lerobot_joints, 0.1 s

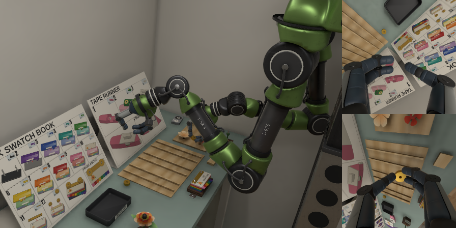R joints -29 -24 128 -20 -45 -153, 418 -70 932, 35 14 -93, -92 -15 -37, 14, tips 0 -15 144, 12 14 145, -12 18 146. L joints -3 1 133 -32 -80 -136, 536 259 1076, 42 3 -91, 64 70 32, 20, tips 0 19 129, 12 -18 131, -12 -18 131. Torso joints 681. Base. Camera -7 1119 1675, 37 -81 -46, -88 -46 9
{"right_j1.pos": -29.3, "right_j2.pos": -24.1, "right_j3.pos": 128.5, "right_j4.pos": -19.7, "right_j5.pos": -45.2, "right_j6.pos": -153.3, "right_grip.pos": 11, "right_thumb_x.pos": 0.0, "right_thumb_y.pos": -15.0, "right_thumb_z.pos": 143.8, "right_index_x.pos": 11.5, "right_index_y.pos": 14.3, "right_index_z.pos": 145.2, "right_middle_x.pos": -11.5, "right_middle_y.pos": 17.7, "right_middle_z.pos": 146.0, "left_j1.pos": -3.3, "left_j2.pos": 0.7, "left_j3.pos": 132.8, "left_j4.pos": -31.7, "left_j5.pos": -80.0, "left_j6.pos": -135.9, "left_grip.pos": 16, "left_thumb_x.pos": 0.0, "left_thumb_y.pos": 19.2, "left_thumb_z.pos": 129.3, "left_index_x.pos": 11.5, "left_index_y.pos": -17.8, "left_index_z.pos": 131.0, "left_middle_x.pos": -11.5, "left_middle_y.pos": -17.8, "left_middle_z.pos": 131.1, "t1.pos": 680.8, "forward.pos": 0.0, "left.pos": 0.0, "turn_left.pos": 0.0}

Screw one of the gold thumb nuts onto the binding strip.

{"right_j1.pos": -40.8, "right_j2.pos": -22.0, "right_j3.pos": 128.9, "right_j4.pos": -20.2, "right_j5.pos": -53.5, "right_j6.pos": -153.4, "right_grip.pos": 0, "right_thumb_x.pos": 0.0, "right_thumb_y.pos": 3.0, "right_thumb_z.pos": 135.8, "right_index_x.pos": 11.5, "right_index_y.pos": -0.1, "right_index_z.pos": 139.3, "right_middle_x.pos": -11.5, "right_middle_y.pos": -1.3, "right_middle_z.pos": 138.0, "left_j1.pos": -3.3, "left_j2.pos": 0.7, "left_j3.pos": 132.7, "left_j4.pos": -31.6, "left_j5.pos": -80.0, "left_j6.pos": -135.9, "left_grip.pos": 16, "left_thumb_x.pos": 0.0, "left_thumb_y.pos": 19.3, "left_thumb_z.pos": 129.2, "left_index_x.pos": 11.5, "left_index_y.pos": -17.9, "left_index_z.pos": 130.9, "left_middle_x.pos": -11.5, "left_middle_y.pos": -17.9, "left_middle_z.pos": 131.0, "t1.pos": 680.8, "forward.pos": -0.1, "left.pos": 0.2, "turn_left.pos": 0.0}
